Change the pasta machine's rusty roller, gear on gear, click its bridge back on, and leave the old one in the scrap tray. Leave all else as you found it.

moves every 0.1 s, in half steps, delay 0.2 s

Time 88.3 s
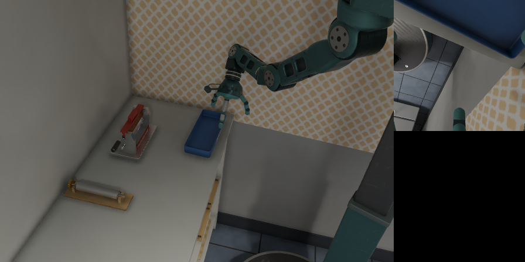C538 R538728563499600501534499594148t500416653i573542653m427542653e572658520

hold
R500496502502502502500t500506500i495497500m505497500
R499492506505506507500t500512500i490494500m510494500
R498486510510510512500t500511500i490494500m510494500
R498482514512514514500t500508500i491495500m509495500
R496470522516522523500t500506500i491495500m509495500
R495458532522532534500t500505500i491495500m509495500
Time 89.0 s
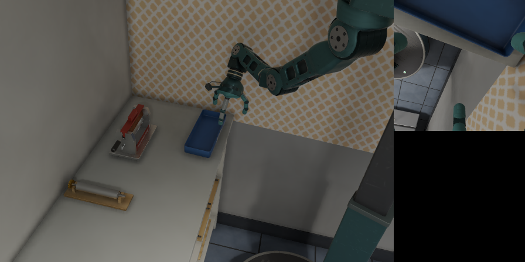C538 R538725565493599507540496591125t500429653i561535653m439535653e575662517

R494446537525540545500t500506500i491495500m509495500
R489438543524544551500t500507500i491495500m509495500
R484432546519546554500t500508500i490494500m510494500
R480428547512548557500t500508500i490494500m510494500
R473420548502550557500t500508500i490494500m510494500
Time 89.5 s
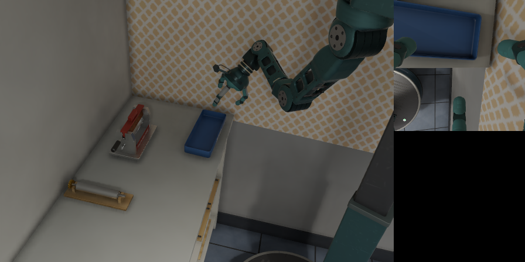C538 R534711576464587533570502571096t500440653i547527653m453527653e586671506

R466410547490552557500t500508500i490494500m510494500
R456402543477554551500t500508500i495497500m505497500
R445398535464554543500t500510500i495497500m505497500
R435396525455554537500t500512500
R430396516450554532500t500504499i493496498m507496498
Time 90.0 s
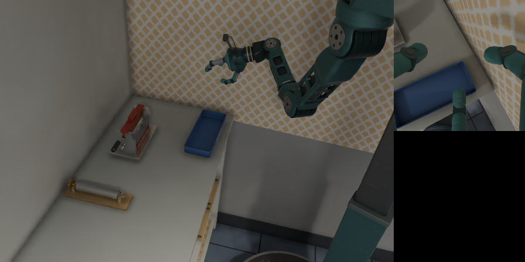C538 R523684588447572545585547524066t500455653i534520653m466520653e587672505

R428400506449554528500t500513496i481489493m519489493
R427404500450552522500t500503499i497499499m503499499
R436418495458544517500t500511498i492495498m508495498
R450438493469532513500t500497502i510506503m490506503
R468464495478522508500
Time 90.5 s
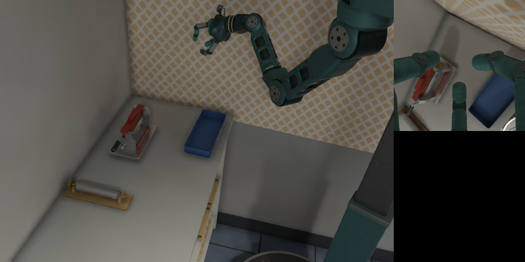C538 R507663589450578537573562470043t500466651i524514650m476514650e574664513

R480478497487514504500
R490488498493508503500
hold
R500500500498500500500
hold
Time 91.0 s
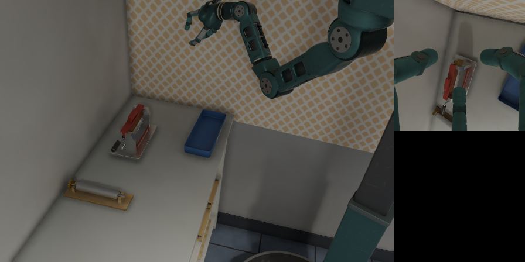C538 R502657588450580535565561455058t500463653i532519652m468519652e569661514

hold
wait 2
B500500501
B503500511
B508500527
R496500497 B514501545
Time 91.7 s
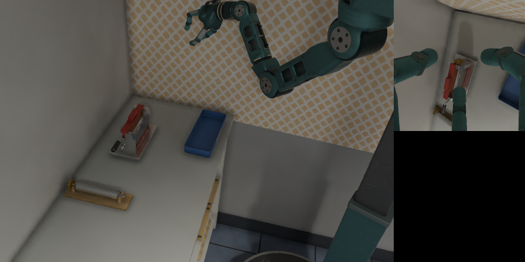C538 R502657588450580534566560455058t500462653i532519652m468519652e568661515

B518501559
R490504498 B520501568
B521501571
R498500498 B520501568
B518501560
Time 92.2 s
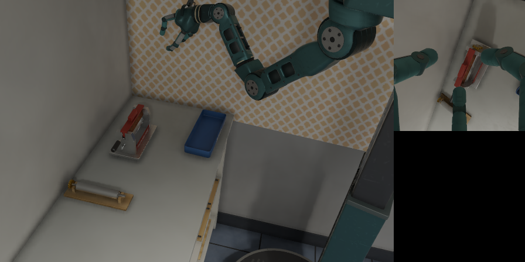C538 R472657570445580524573560468058t500462653i532519652m468519652e549661509

B514501547
R504498501 B510500531
R504498503
R507498505
hold
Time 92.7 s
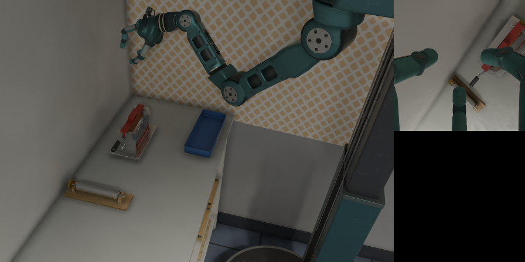C538 R447657547442580514578560481058t500462653i532519652m468519652e536661502

hold
hold
hold
hold
R500504500
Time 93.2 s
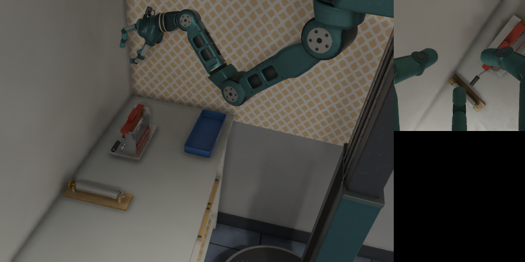C538 R449657549442580514578560480058t500462653i532519652m468519652e537661503

R502510500e500512500
R502522500e500524500
R500532500e498534502
R498542500e500542500
R498554500e502548498
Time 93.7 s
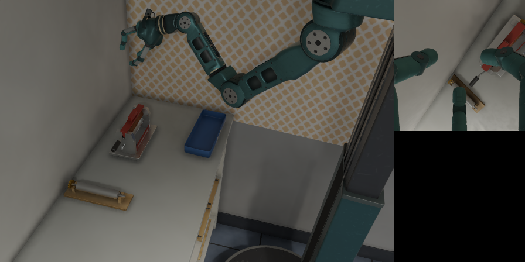C538 R449660548442580514578560480058t500462653i532519652m468519652e537665503

R500556500e505550497
R502550500e502546498
R502542500e500544500
R500542500e500544500
R498544500e500544500
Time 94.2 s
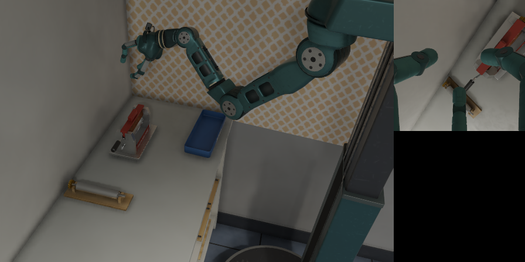C538 R448673548442580514578560480058t500462653i532519652m468519652e537677502

R498542500e500542500
R500542500e500542500
R502540500e500542500
R502542500e500542500
R500540500e500542500
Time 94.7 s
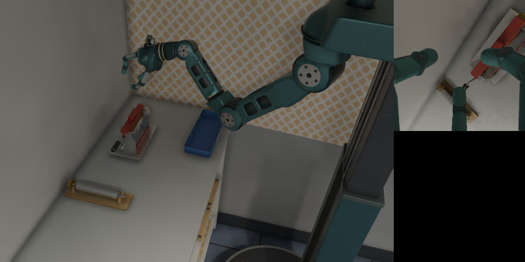C538 R448684548442580514578560480058t500462653i532519652m468519652e537688502

R498542500e498542500
R498542500e500544500
R500544500e500544500
R502544500e500544500
R502542500e500544500
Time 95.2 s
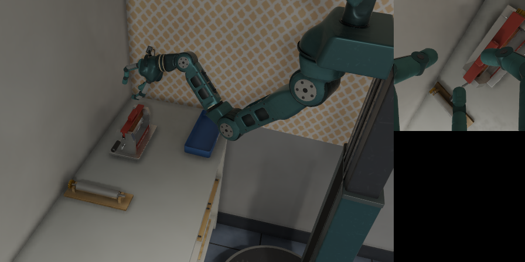C538 R448695548442580514578560480058t500462653i532519652m468519652e537699502

R500542500e500544500
R498536500e498542502
R498528500e495536503
R500516500e498524502
hold
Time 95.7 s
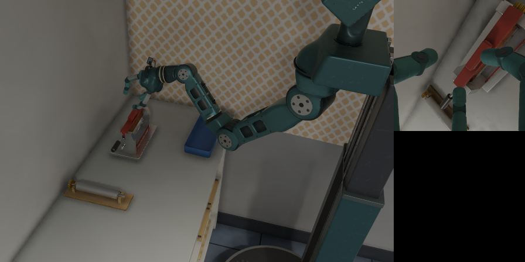C538 R448705549442580514578560480058t500462653i532519652m468519652e537710503

hold
hold
hold
hold
R502524500498500487500
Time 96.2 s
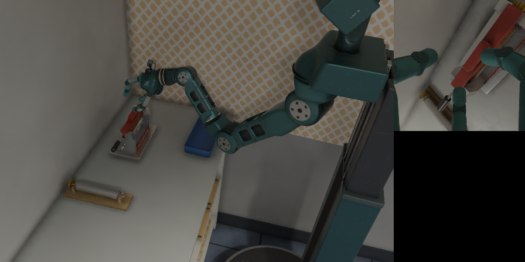C538 R448707549442580514578560480058t500462653i532519652m468519652e537711503

R504544503494502477500
R499556504494502477500
R497558504497500483500
R495558503499500492500
R494554501
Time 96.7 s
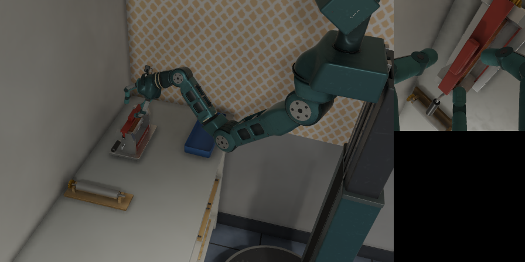C538 R449719549455588512586547478058t500462653i532519652m468519652e535709503

R494540501
R496528499
R498514500
hold
hold
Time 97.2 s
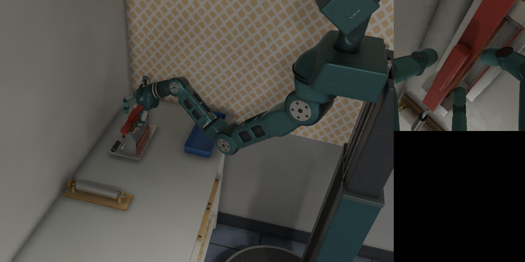C538 R448727549455588512586547478058t500462653i532519652m468519652e536711501

hold
Rt500506500i496498500m504498500
R502500500t500511500i491495500m509495500
Rt500512500i490494500m510494500
R504500501t500512500i490494500m510494500
Rt500501500i496498500m504498500
Rt500507496i493496496m507496496
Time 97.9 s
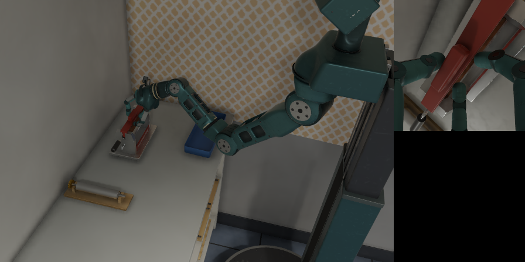C538 R448726549455588512585547478036t500473653i523513652m477513652e536711501

R502500498t500517491i482490489m518490489
R502500498t500526486i473485482m527485482
Ri478487485m522487485
Rt500527487i478487486m522487486
R504490499
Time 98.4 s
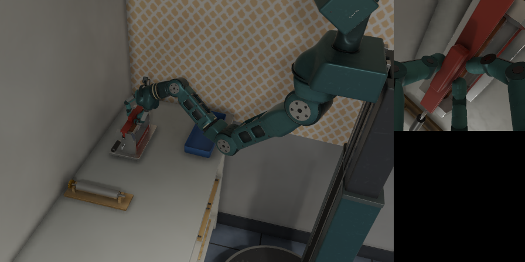C538 R448727549455589512586546478023t500474652i515509648m485509648e536711501

R504484499
R504476499
R504468499
R504460499
R502470498
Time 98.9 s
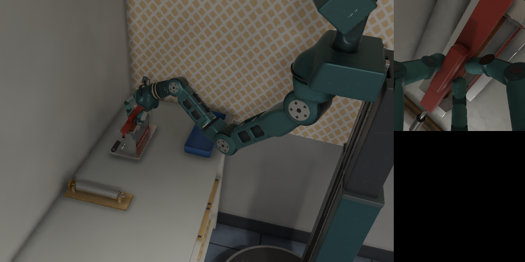C538 R448723549455589512586546478022t500474652i514508649m486508649e536711502

R498478500
R496480501
R498482500
R500482500
hold
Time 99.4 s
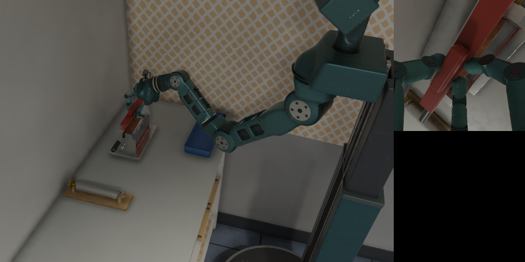C538 R448718549455588512586547478022t500474652i514508649m486508649e534709503

hold
hold
hold
hold
R514494500503500509500
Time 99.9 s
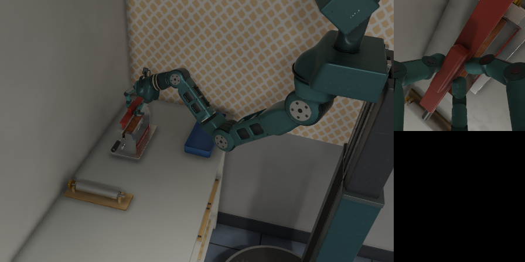C538 R448717549455588512586547478022t500474652i514508649m486508649e534708503

R530492505509500520500
R559490512517502533500
R582490518521502542500
R594508520513502529500
R590536522503502507500
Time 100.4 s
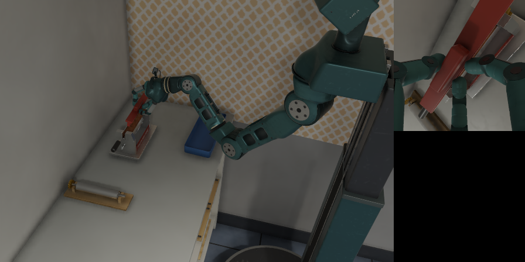C538 R458715552438576521574565483022t500474652i514508649m486508649e547719498

R574572521493500483500
R560600518486498465500
R548610514481498458500
R539606511482498460500
R525588506487498471500
